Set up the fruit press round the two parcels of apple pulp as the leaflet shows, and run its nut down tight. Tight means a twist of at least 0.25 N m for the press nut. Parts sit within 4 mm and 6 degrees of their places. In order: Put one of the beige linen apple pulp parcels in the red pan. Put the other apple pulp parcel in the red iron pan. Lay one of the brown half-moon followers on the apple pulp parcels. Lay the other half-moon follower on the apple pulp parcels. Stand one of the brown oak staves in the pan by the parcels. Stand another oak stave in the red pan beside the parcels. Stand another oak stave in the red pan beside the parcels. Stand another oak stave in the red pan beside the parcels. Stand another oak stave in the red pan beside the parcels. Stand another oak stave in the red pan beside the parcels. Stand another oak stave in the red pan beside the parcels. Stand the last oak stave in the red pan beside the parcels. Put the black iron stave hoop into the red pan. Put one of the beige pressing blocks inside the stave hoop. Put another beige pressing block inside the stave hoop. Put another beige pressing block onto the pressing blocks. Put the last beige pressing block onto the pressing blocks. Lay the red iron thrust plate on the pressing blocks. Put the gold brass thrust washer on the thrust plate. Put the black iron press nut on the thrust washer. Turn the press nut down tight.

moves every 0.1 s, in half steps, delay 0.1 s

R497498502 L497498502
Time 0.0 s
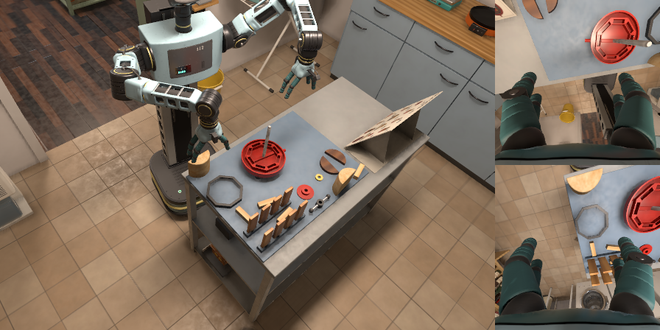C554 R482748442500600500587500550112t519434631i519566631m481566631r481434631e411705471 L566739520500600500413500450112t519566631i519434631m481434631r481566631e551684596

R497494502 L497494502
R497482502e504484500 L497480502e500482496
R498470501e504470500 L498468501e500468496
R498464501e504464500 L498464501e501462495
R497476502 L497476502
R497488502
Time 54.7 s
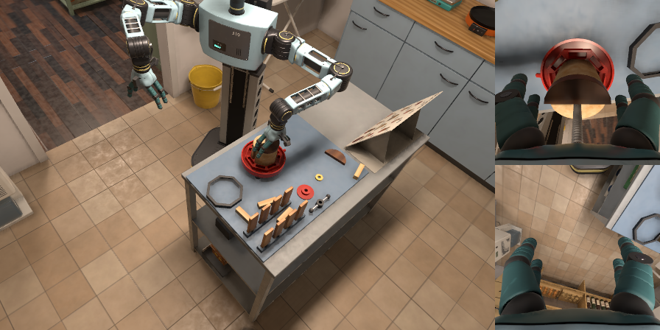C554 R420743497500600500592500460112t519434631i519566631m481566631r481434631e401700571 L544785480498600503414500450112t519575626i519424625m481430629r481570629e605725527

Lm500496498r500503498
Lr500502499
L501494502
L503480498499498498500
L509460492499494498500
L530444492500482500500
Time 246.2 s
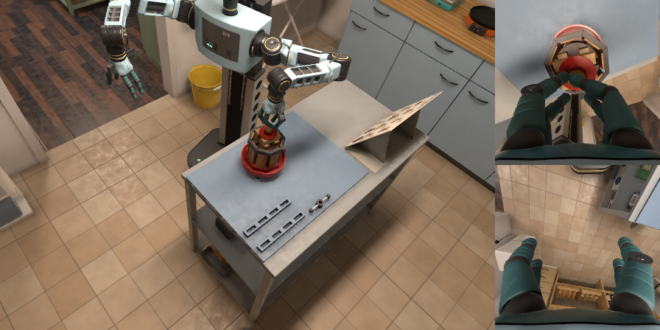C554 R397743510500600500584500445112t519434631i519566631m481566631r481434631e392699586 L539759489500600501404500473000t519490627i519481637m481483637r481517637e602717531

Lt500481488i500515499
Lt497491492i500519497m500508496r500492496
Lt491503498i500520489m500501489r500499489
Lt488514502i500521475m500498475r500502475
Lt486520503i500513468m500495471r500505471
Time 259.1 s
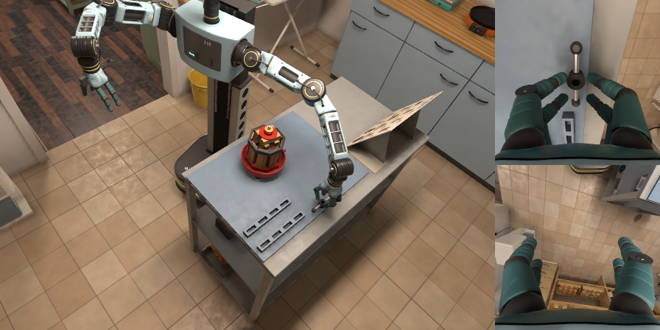C554 R378743492500600500584500445112t519434631i519566631m481566631r481434631e373699568 L603812436500600500567500425027t519522631i519478631m481478631r481522631e577727502

hold
hold
L498516504
L496534505
L494542506
L496536505
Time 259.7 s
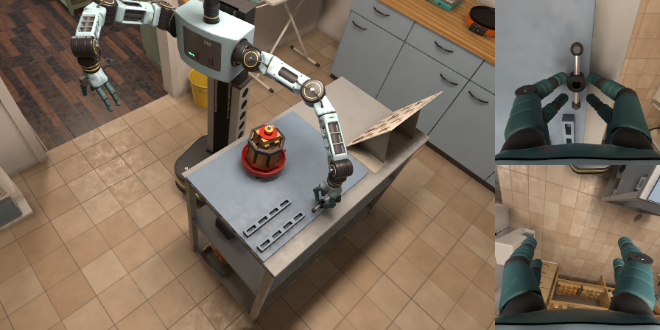C554 R378743492500600500584500445112t519434631i519566631m481566631r481434631e373699568 L603814436500600500567500425027t519522631i519478631m481478631r481522631e577728502

L498520504499500498500
hold
hold
L499498503
hold
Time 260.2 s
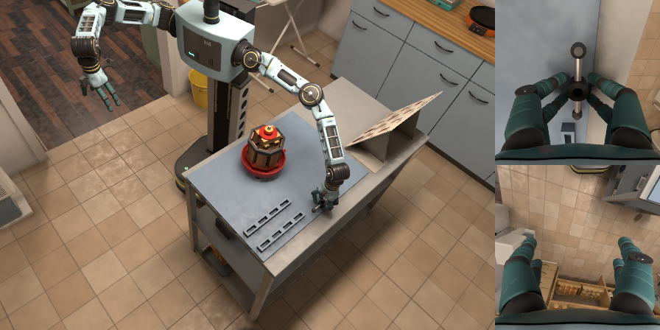C554 R378743492500600500584500445112t519434631i519566631m481566631r481434631e373699568 L602819437500600500566500425027t519522631i519478631m481478631r481522631e576730501

hold
Lt500495500i500505500m500506500r500495500
hold
Lt500495500i500505500m500506500
Lt500495500i500505500m500506500r500495500
Lt500495500i500505500m500506500r500495500
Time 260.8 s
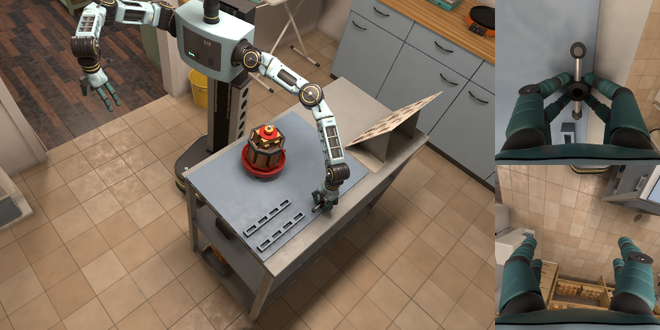C554 R378743492500600500584500445112t519434631i519566631m481566631r481434631e373699568 L602820437500600500566500425017t519516631i519483631m481483631r481517631e576730501

Lt500495500i500505500m500506500r500495500
Lt500495500i500505500m500506500r500495500
Lt500495500i500505500m500506499r500495500
Lt500499500i500505500m500505499r500495500
Lt500496498i500505498m500507497r500495498
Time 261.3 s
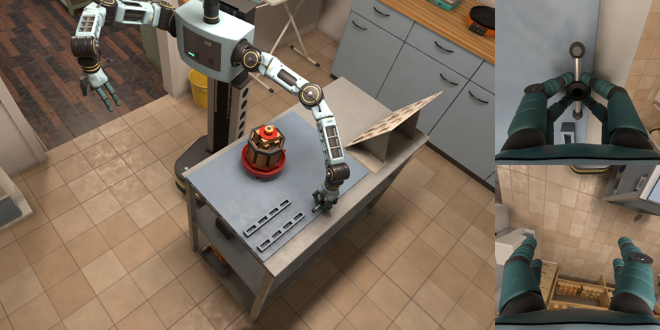C554 R378743492500600500584500445112t519434631i519566631m481566631r481434631e373699568 L602819437500600500566500425007t519511632i519488632m481488632r481512632e576730501

Lt500489495i500514493m500516492r500486493
Lt500483492i500522488m500525487r500477488
L499488503t500482491i500525486m500527485r500475486
L499468503
L499450503
L498440504
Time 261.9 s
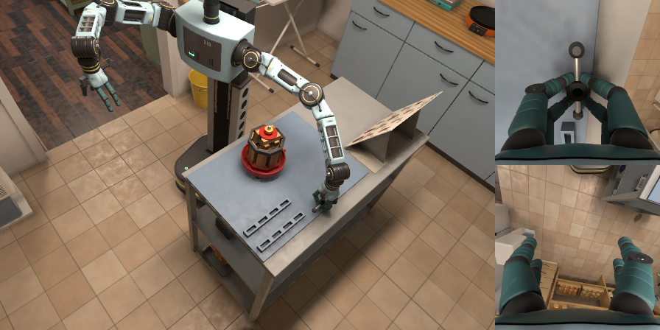C554 R379743491500600500584500445112t519434631i519566631m481566631r481434631e373699568 L602818436500600500566500425004t519510631i519489631m481490631r481511631e576730501

L499446505
L500464504
L499482503
hold
hold
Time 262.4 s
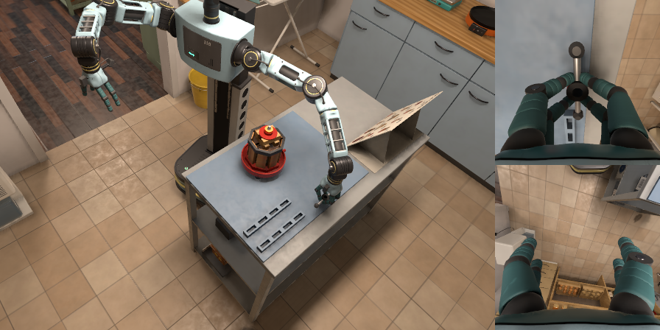C554 R378743492500600500584500445112t519434631i519566631m481566631r481434631e373699568 L602809437501600500566500425004t519510631i519489631m481490631r481511631e578724504

hold
B499499500
B494493500
B484482500
B473470500
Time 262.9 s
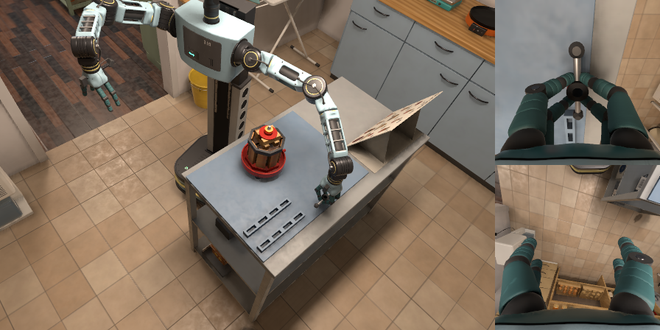C554 R378743492500600500584500445112t519434631i519566631m481566631r481434631e372699569 L602810437500600500566500425004t519510631i519489631m481490631r481511631e578724505

B467463500
B467463500
B472469500
B482480500
hold
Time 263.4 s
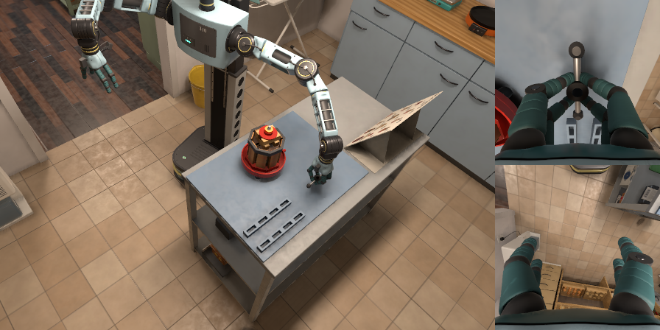C554 R371742517500600499584499445112t519434631i519566631m481566631r481434631e366699591 L596808461501600499566499425004t519509631i519489631m481490631r481511631e572724527

hold
hold
hold
hold
hold
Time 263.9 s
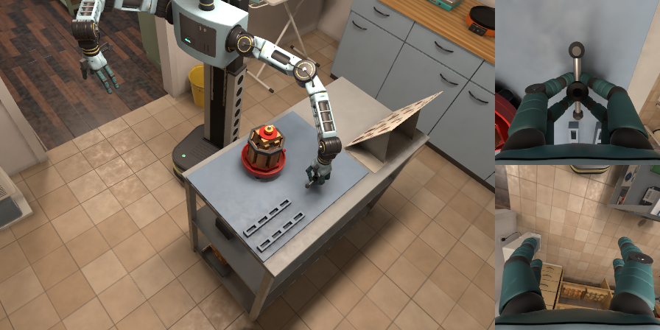C554 R372743516500600501584501445112t519434631i519566631m481566631r481434631e366699593 L596810461500600500566500425004t519510631i519489631m481490631r481511631e571725529

hold
hold
hold
hold
hold
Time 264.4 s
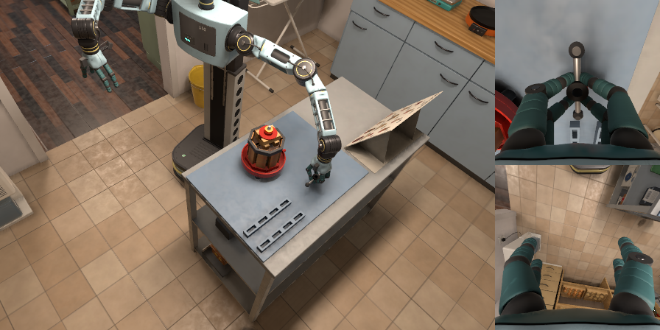C554 R372743517500600500584500445112t519434631i519566631m481566631r481434631e366699593 L595810462500600500566500425004t519509631i519489631m481490631r481511631e571725529

L499474505
L494450506500496500500
L481418511500488500500
L463398519500480500500
L436388534500470500500
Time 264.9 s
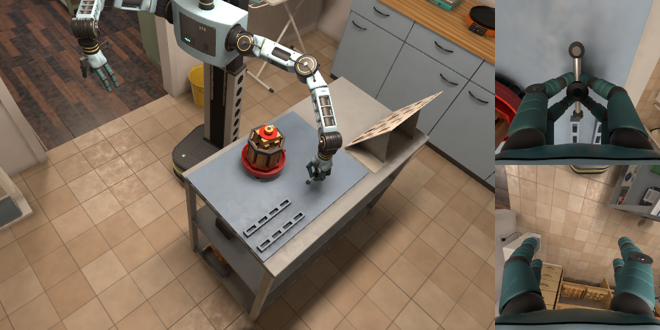C554 R372743517500600500584500445112t519434631i519566631m481566631r481434631e366699593 L594803462501600500568500427004t519509631i519489631m481490631r481511631e573721531

L416390543498464501500
L402396549499458503500
L396400552501454502500
L396402552502452503500e497440550
L396402552502450503500t499484492i500525485m500525486e494446550
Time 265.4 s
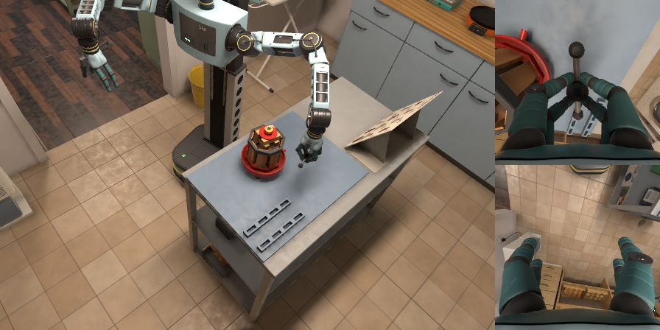C554 R371743517500600500584500445112t519434631i519566631m481566631r481434631e366699593 L578781470501600499585498447004t519509631i519489631m481490631r481511631e575703544

L396402552502450503500
L396402552501452502500
L394402552501454502500
L394404552501458502500
L395424551502464503500
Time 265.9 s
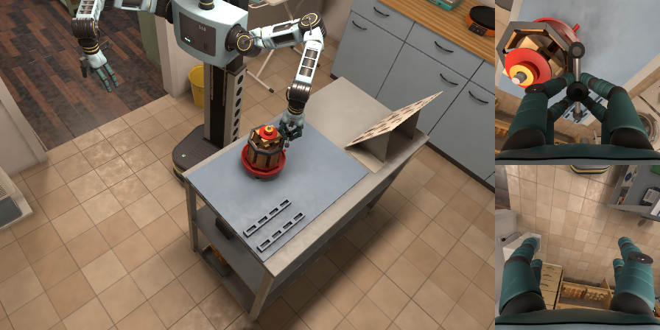C554 R372743517500600500584500445112t519434631i519566631m481566631r481434631e366699593 L557761480501600499598499479004t518510631i519490631m481490631r481510631e573691555

L403450548502470503500e492486514
L431494537502480503500e507512500
L462524522e514522492
L487532510e510518490
hold
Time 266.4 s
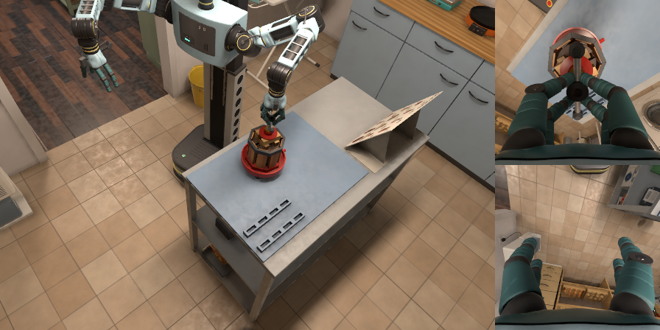C554 R371743517500600500584500445112t519434631i519566631m481566631r481434631e366699593 L539753489501600500600499499004t518510631i519490631m481490631r481510631e572688558

hold
hold
hold
hold
L501500502
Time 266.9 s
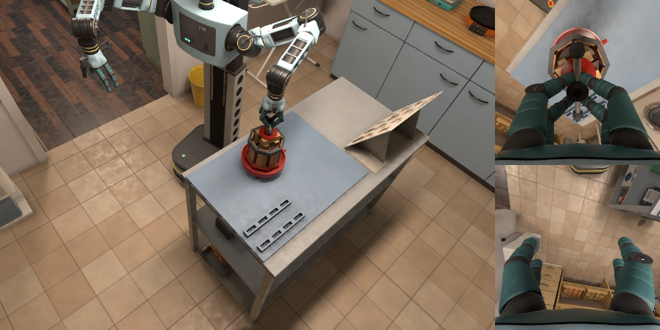C554 R371743517500600500584500445112t519434631i519566631m481566631r481434631e366699593 L539756489500600500600500499004t518510631i519490631m481490631r481510631e572689557

L502504499
L502506499
L501508502
L499508503
L500506504
